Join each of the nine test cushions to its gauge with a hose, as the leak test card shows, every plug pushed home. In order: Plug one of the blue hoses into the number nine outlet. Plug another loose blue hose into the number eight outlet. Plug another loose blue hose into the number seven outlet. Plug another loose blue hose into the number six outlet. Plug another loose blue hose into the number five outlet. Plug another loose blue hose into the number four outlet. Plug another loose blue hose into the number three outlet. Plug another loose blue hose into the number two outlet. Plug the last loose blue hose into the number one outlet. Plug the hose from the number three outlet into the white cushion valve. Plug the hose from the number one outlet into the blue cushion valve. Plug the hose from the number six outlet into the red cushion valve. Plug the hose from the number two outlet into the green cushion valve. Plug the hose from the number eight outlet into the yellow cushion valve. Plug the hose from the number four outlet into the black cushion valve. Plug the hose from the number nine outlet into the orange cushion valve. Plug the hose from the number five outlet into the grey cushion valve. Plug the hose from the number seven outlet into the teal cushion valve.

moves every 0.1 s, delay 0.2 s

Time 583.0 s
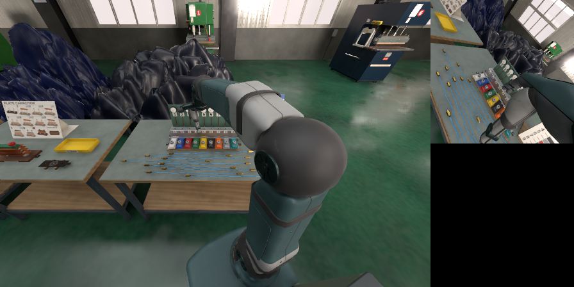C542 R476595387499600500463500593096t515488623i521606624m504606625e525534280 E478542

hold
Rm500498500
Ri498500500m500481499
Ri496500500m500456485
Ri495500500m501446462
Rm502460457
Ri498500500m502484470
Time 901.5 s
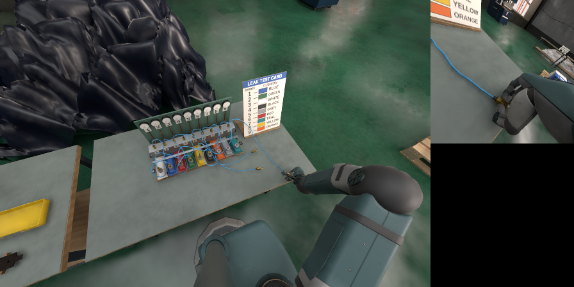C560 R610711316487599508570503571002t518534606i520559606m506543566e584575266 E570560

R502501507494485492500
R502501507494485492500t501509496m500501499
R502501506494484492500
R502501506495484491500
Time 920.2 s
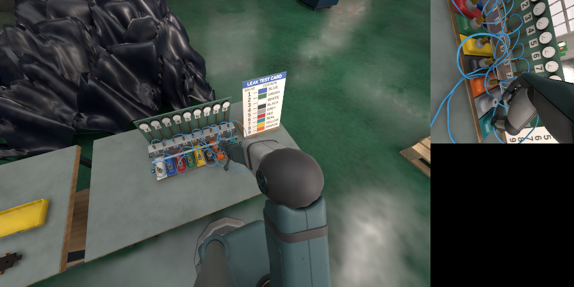C560 R519685346537591521433510574009t517530606i518565607m507543575e533559268 E570560

B560500500
B563500500
B561500500
B556500500
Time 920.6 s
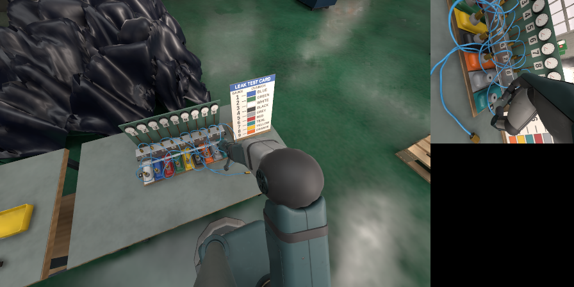C560 R518685345536591521433510574009t517530606i518565607m507543575e533559268 E570560

B547500500
B534500500
B520500500
hold
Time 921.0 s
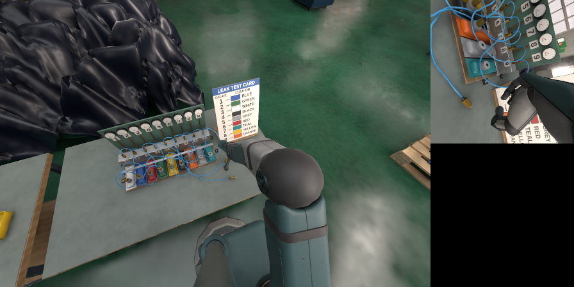C560 R518685345536591521433510574009t517530606i518565607m507543575e529559267 E570560

hold
hold
hold
hold
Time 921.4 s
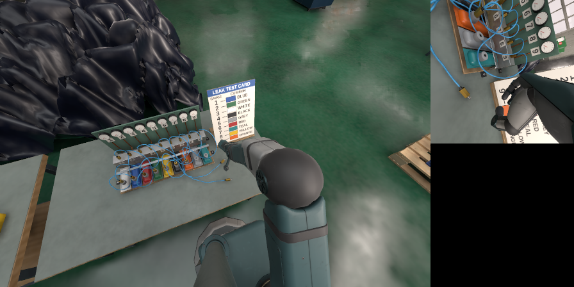C560 R518685345536591521433510574009t517530606i518565607m507543575e530559267 E570560

hold
hold
R496512495500499500500
R492525491500498500500
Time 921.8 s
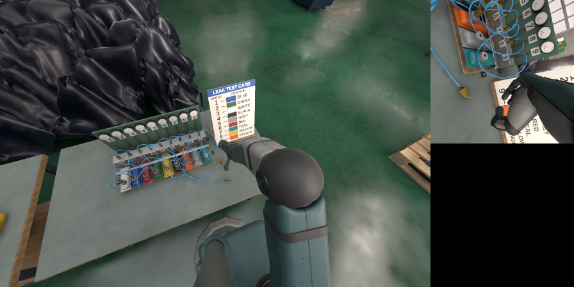C560 R518685345536591521433510574009t517530606i518565607m507543575e530559267 E570560

R489532488500497500500
R489532488
R489531488500498500500
R489530488500497500500
